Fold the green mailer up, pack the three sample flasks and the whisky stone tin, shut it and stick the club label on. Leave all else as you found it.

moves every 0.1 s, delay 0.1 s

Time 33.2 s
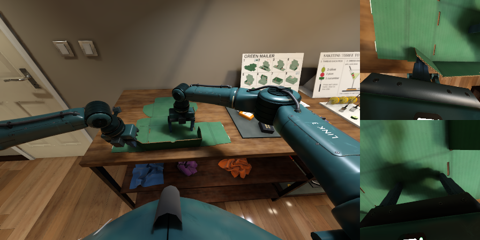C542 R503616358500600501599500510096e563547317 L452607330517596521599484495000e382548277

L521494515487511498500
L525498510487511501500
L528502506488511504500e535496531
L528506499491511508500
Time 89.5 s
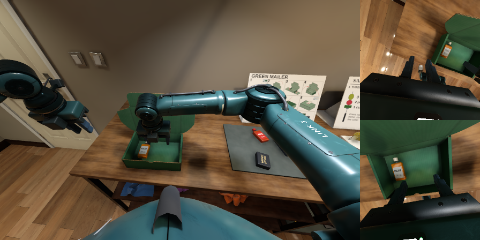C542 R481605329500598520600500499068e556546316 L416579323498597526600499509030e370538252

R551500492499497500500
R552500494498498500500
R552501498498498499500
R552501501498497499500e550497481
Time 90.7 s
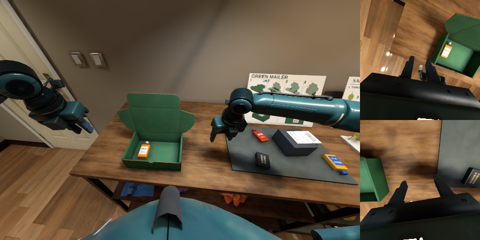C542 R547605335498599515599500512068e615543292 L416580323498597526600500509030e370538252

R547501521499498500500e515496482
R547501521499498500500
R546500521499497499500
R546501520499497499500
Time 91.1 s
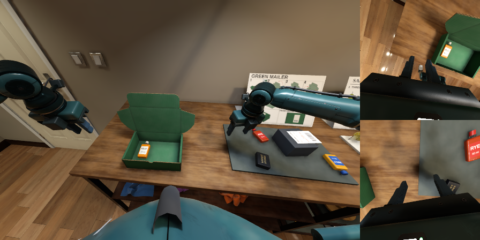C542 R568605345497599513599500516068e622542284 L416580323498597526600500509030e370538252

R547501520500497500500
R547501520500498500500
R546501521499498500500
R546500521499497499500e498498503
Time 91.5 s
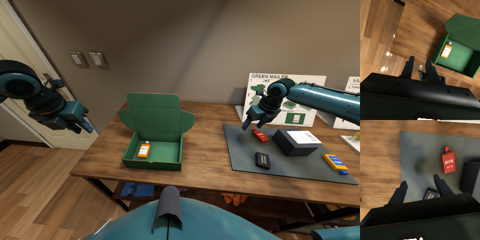C542 R589605354497599512598500520068e624543281 L416579323498597526600500509030e370538252

R544500520500497499500e496496507
R540500518500498500500e494501509
R526501511500499500500e496501507
R511501505500499499500e498499502
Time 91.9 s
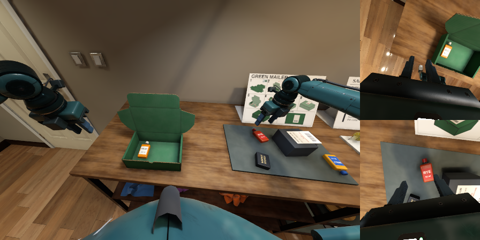C542 R610606363497599510597501524068e622543284 L416580323498597526600500509030e370538252

R503499502e499500501
hold
hold
hold
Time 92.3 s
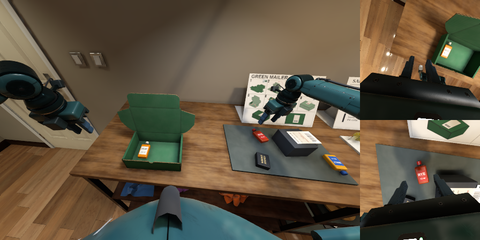C542 R611606364497599510597500525068e622543284 L417580323498597526600500509030e370538252

R502515497494499499494
R503531494490498498500
R502542496492499498500
R501545499
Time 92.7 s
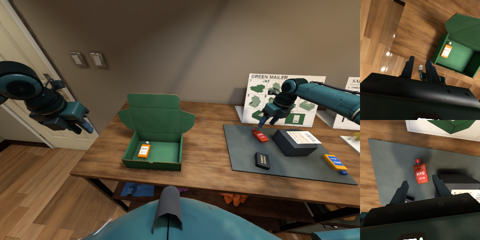C542 R612612363499600502597501526062e619546287 L416580323498597526600500509030e370538252

R500541500
R500532500
R500518500
hold
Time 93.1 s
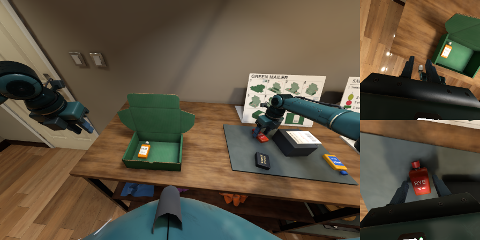C542 R612630362500600499597500526062e615553291 L416580323498597526600500509030e370538252

hold
R500500500500500500475
R500500500
hold
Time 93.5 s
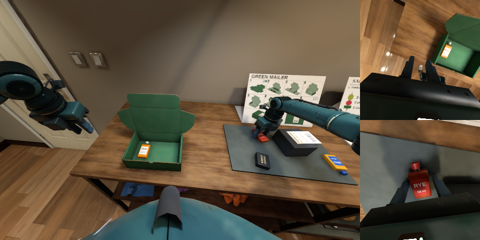C542 R612631362500600500597500526058e615554291 L416580323498597526600500509030e370538252

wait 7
R500499500
hold
hold
hold
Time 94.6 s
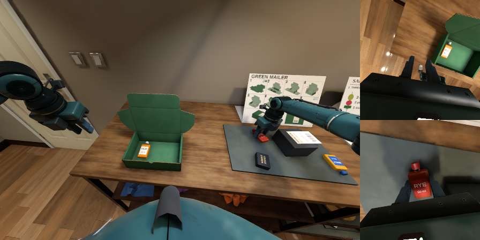C542 R612631362500600500597500526045e615554291 L416580323498597526600500509030e370538252

R500477500e505487497
R500454500e509478494
R500444500e508477494
R497448498
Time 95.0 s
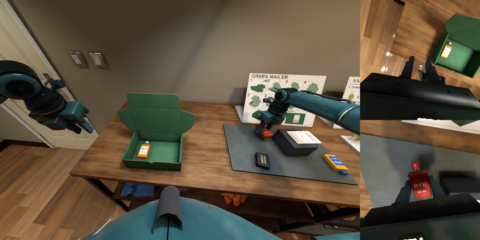C542 R612618362500600500597500526045e617549289 L416580323498597526600500509030e370538252

R484459493500501500500
R470472488500502500500
R459486483500502500500
R453497480499503500500
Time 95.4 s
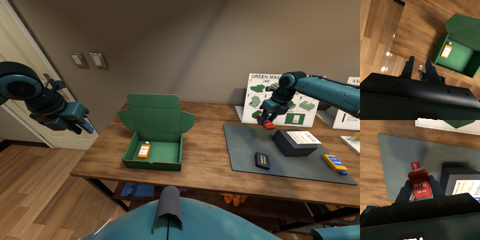C542 R603603358500600501597500524045e620543286 L416580323498597526600500509030e370538252

R451501480499503500500
R450501480500503500500e499498503
R450501479500504501500e496498506
R451501479499504501500e494499508
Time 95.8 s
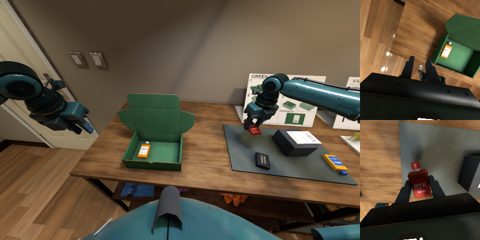C542 R582603349501600501598499519045e621542285 L416580323498597526600500509030e370538252

R451502479499503501500e492500512
R451502480500503500500e488500514
R450501480500503500500e485500517
R451500480500503500500e483500519
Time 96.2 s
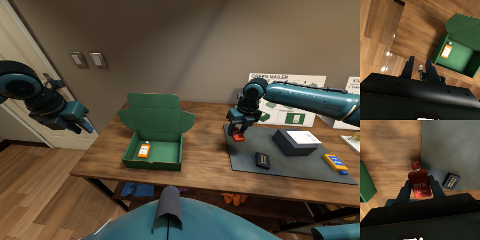C542 R560603340500600500599499514045e617541290 L416580323498597526600500509030e370538252

R451500480500503501500e480500520
R451501480500503501500
R451501480499503500500
R450501481499503500500
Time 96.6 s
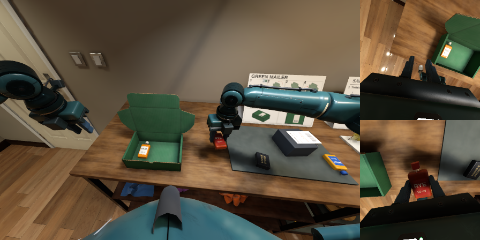C542 R539604331500600500600500509045e608542298 L416580323498597526600500509030e370538252

R449501486500504500500
R448502491500504501500e459500523
R448503497500503501500
R448503502500503500500
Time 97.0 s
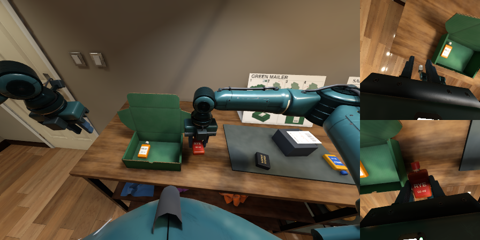C542 R516605325500600500600500504045e592543309 L416580323498597526600500509030e370538252

R448503506500503500500
R448503510500503501500
R449504513500503501500
R450504515501503501500e450503503
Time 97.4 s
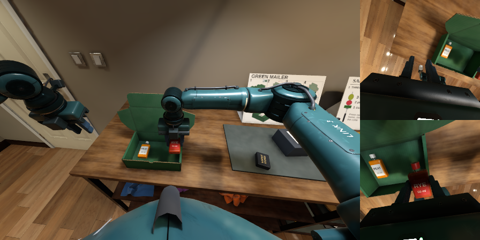C542 R493606329500600499600500499045e570545315 L416580323498597526600500509030e370538252

R452504515501503500500e450501499
R457504513501503500500e453502496 Le501501500
R472503509e471503496
R488500505e488501498
